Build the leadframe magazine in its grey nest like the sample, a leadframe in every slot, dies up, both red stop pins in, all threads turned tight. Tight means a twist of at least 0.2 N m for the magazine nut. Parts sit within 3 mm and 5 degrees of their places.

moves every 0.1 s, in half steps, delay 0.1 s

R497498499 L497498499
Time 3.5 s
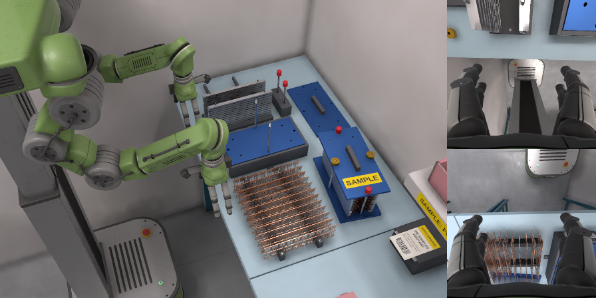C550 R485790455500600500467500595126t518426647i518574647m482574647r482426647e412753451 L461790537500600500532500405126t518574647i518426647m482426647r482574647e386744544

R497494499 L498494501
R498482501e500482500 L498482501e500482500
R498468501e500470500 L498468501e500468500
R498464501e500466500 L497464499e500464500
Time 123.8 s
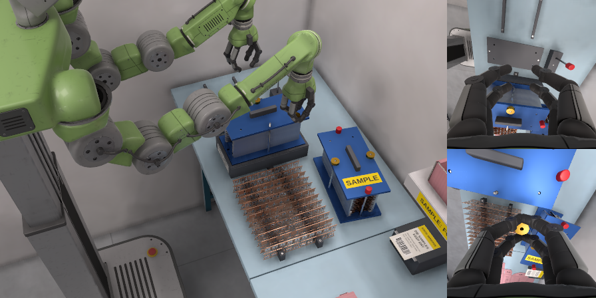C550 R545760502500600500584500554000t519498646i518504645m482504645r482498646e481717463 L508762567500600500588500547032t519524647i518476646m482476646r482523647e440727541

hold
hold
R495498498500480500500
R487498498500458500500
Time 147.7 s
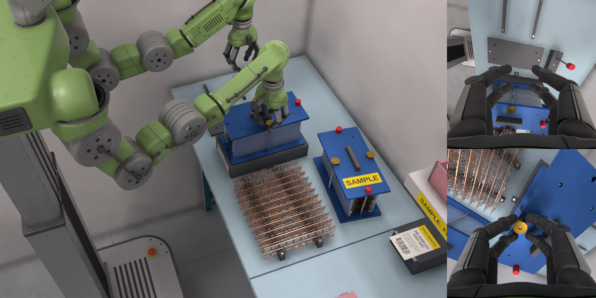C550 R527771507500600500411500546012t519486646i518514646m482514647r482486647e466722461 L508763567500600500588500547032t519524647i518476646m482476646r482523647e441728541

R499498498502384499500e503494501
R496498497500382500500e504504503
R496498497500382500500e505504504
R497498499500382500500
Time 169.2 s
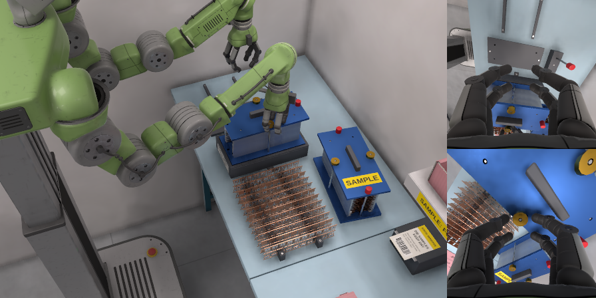C550 R532772505500600500537500593035t518473646i518524646m482523647r482477647e470726462 L508763567500600500588500547032t519524647i518476646m482476646r482523647e441728541

Rt500505500i500496500m500494500r500505500
Rt500505500i500496500m500494500r500505500
Rt500505500i500496500m500494500r500505500
Rt500505500i500496500m500494500r500505500
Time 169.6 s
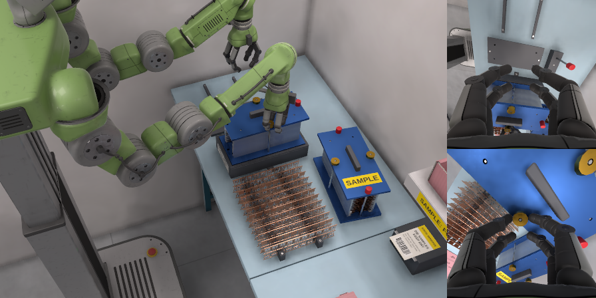C550 R532772505500600500537500593024t518479647i518519646m482516647r482483647e470726462 L508763567500600500588500547032t519524647i518476646m482476646r482523647e441728541

Rt500499500i500496500m500494500r500505500
Rt500499500i500501500m500494500r500505500
Ri500501500m500494500r500505500
Rm500494500r500505500
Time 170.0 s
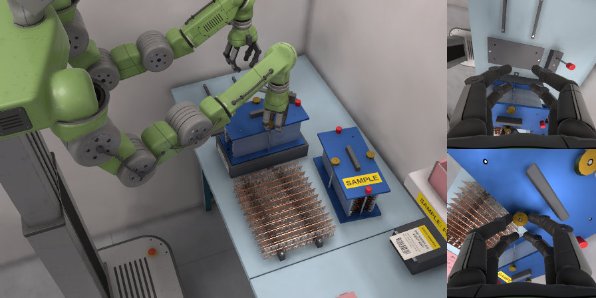C550 R532772505500600500537500593023t518479647i518518647m482509647r482488647e470726462 L508763567500600500588500547032t519524647i518476646m482476646r482523647e441728541

Rr500505500
Rr500506500
Rt500514495i500482493m500482490r500517491
Rt500526488i500465482m500466477r500532478
Rt500534481i500456470m500457463r500542465
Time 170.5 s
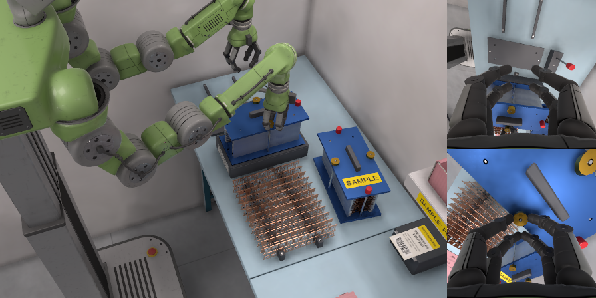C550 R532772505500600500537500593020t518481646i518517646m482505647r482494647e470726462 L508763567500600500588500547032t519524647i518476646m482476646r482523647e441728541

Rt500532482i500457471m500458465r500540467
Ri500458472r500540468
Rm500459466
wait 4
R499496498
hold
hold
R498496496500514500500
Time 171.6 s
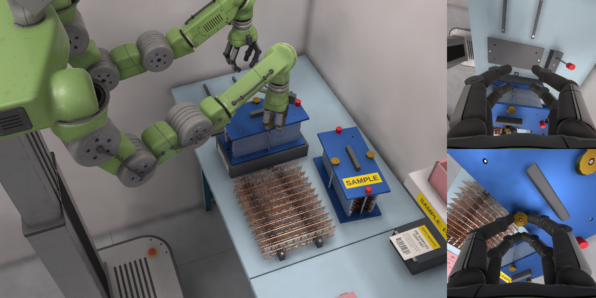C550 R532772505500600500537500593017t519483646i518516645m482504646r482495645e470726462 L508763567500600500588500547032t519524647i518476646m482476646r482523647e441728541

R497496495500528500500
R497496495500534500500
R497496495500532500500
R497496495500522500500
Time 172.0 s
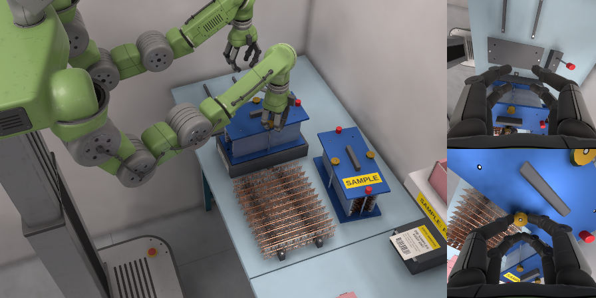C550 R531772505500600500550500586017t518482646i518516645m482504646r482495645e470727462 L508763567500600500588500547032t519524647i518476646m482476646r482523647e441728541

hold
hold
R499496498502496499500t500524488i500466481m500466476r500532478
R500496500502492499500t500509497i500487495m500487494r500512494
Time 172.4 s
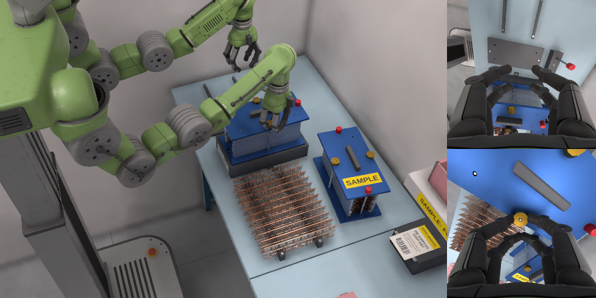C550 R531772504500600499558501581017t518482646i518516645m482504646r482495645e469728461 L508763567500600500588500547032t519524647i518476646m482476646r482523647e441728541

R500496500500490500500t500499500i500501500m500501500r500499500
R500496500500490500500t500499500
R499496498500490500500t500499500i500502500m500502500r500499500
R497498499500488500500t500499499i500502499m500501499r500499499
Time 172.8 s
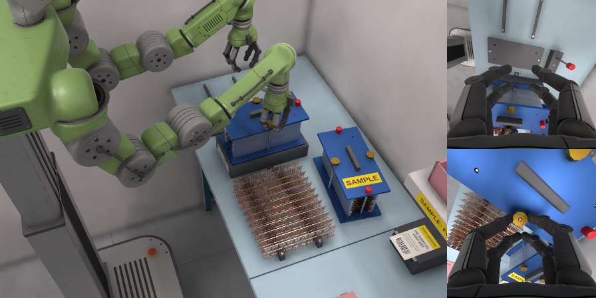C550 R531772505500600500553500585022t519480646i518517646m482506647r482493646e470728462 L508763567500600500588500547032t519524647i518476646m482476646r482523647e441728541

R498498501500472500500t500495500i500506500m500506500r500494500
R500498504500456500500t500490500i500509500m500515500r500485500
R499498503500466500500t500492500i500507501m500517500r500484501
Rt500497500i500503501
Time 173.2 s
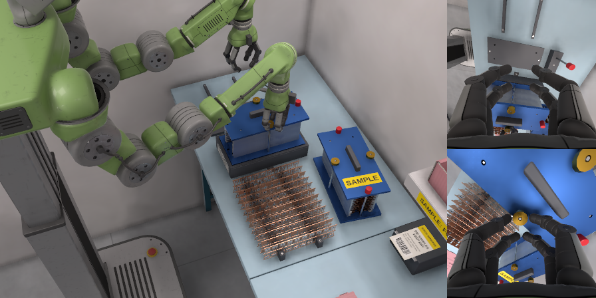C550 R532772505500600500536500593032t519475646i518522646m482511646r482487646e470726462 L508763567500600500588500547032t519524647i518476646m482476646r482523647e441728541

R497500499t500502500
Rt500504500
Rt500504500
hold
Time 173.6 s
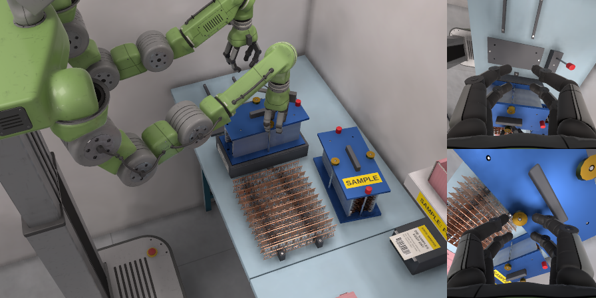C550 R532772506500600500530500595037t519473646i518525647m482524646r482476647e470726462 L508763567500600500588500547032t519524647i518476646m482476646r482523647e441728541

hold
hold
R498500496
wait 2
R496498497
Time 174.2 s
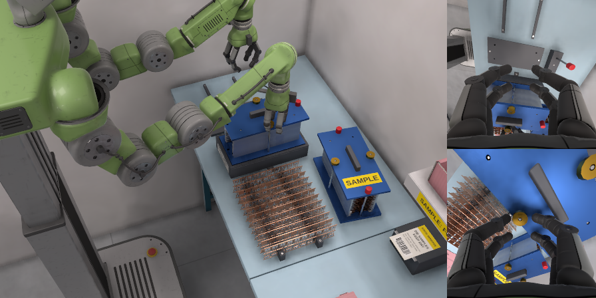C550 R532772506500600500530500595034t519475646i518525647m482524646r482475647e470726462 L508763567500600500588500547032t519524647i518476646m482476646r482523647e441728541

hold
Rt500504501i500495500m500496501r500505500
hold
Rt500504500i500495500m500496500r500505500
Rt500506500i500495500m500494500r500505500
Rt500501500i500495500m500494500r500505500
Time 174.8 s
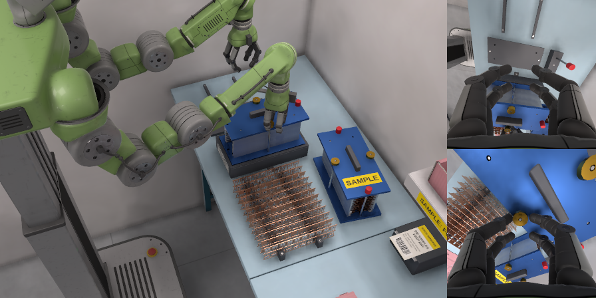C550 R532772506500600500530500595026t519479647i518521647m482521647r482480647e470726462 L508763567500600500588500547032t519524647i518476646m482476646r482523647e441728541

Ri500495500r500505500
Rt500500499i500499500m500494500r500505500
Rm500494499r500505500
Rm500494499r500505500
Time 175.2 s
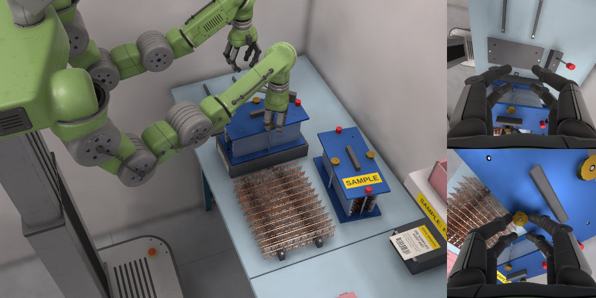C550 R532772506500600500530500595024t519479647i518518647m482514647r482486647e470726462 L508763567500600500588500547032t519524647i518476646m482476646r482523647e441728541

Rm500494500r500505500
Rr500505500
Rm500496500r500505500
Rm500495500r500505500
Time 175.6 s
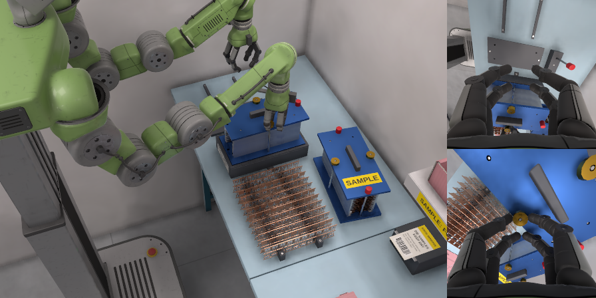C550 R532772506500600500530500595024t519479647i518519647m482508647r482491647e470726462 L508763567500600500588500547032t519524647i518476646m482476646r482523647e441728541

Rt500512496i500483493m500485492r500515492
Rt500520492i500471487m500475485r500525485
Rt500516494i500477490m500480488r500520488
Rt500516494i500477490m500480489r500520489
Rt500520492i500473487m500476485r500524485
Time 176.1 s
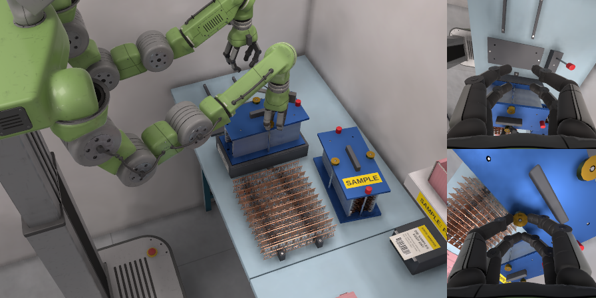C550 R532772506500600500530500595020t519481646i518516646m482505646r482495646e470726462 L508763567500600500588500547032t519524647i518476646m482476646r482523647e441728541

Rt500516494i500478490m500480489r500519489
hold
Rt500519492i500473487m500476486r500524486
R500498496500506500500t500524489i500467482m500470480r500530480
R499498494500520500500t499527487i500463479m500467477r500533477
R498496492500530500500t499530484i500460475m500463472r500537472
R498496492500534500500t499532482i500457471m500460468r500539468
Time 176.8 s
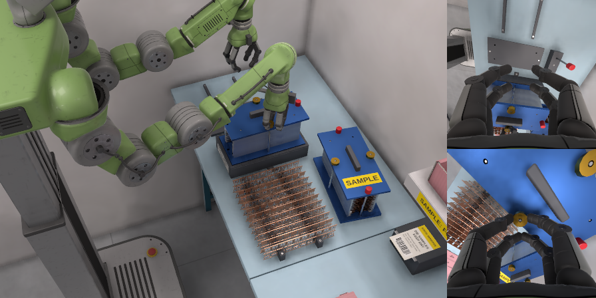C550 R531772505500600500538500592018t519481646i518515646m482504645r482495645e470727462 L508763567500600500588500547032t519524647i518476646m482476646r482523647e441728541

R500498491502528499500
Rr500539469
R502496495
hold
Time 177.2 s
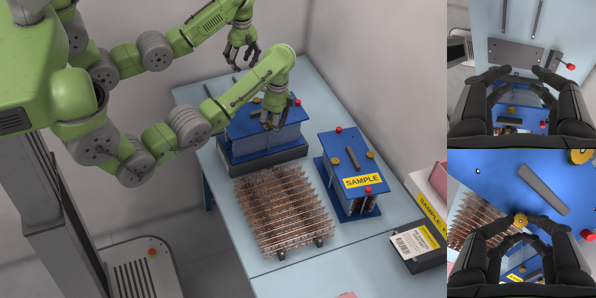C550 R531772505500600500552500586017t518482646i518515646m482504645r482495645e469728461 L508763567500600500588500547032t519524647i518476646m482476646r482523647e441728541

hold
R503496496499498498500t500517493i500476489m500478487r500522487
R503496496499494498500t500501500i500499500m500499500r500501500
R503496496500490500500t500499500i500501500m500501500r500499500
R501498497500490500500t500499500i500501500m500501500r500499500
R501498497500490500500t500499499i500501499m500501499r500499499
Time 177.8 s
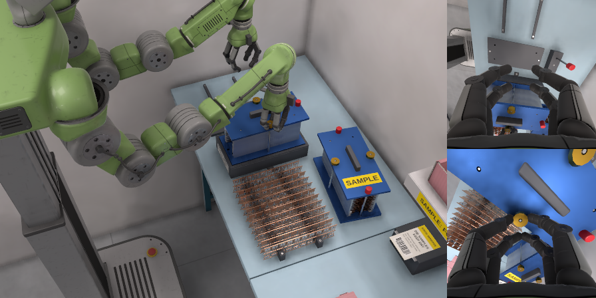C550 R531772505500600500548500588022t518480646i518518647m482506646r482493646e470728462 L508763567500600500588500547032t519524647i518476646m482476646r482523647e441728541

R499498498500486500500t500499499i500501499m500502499r500498499
R499498503500470500500t500492500i500508500m500512500r500488500
R498498505500450500500t500490500i500509500m500517501r500484501
R499498507500438500500t500494500i500506500
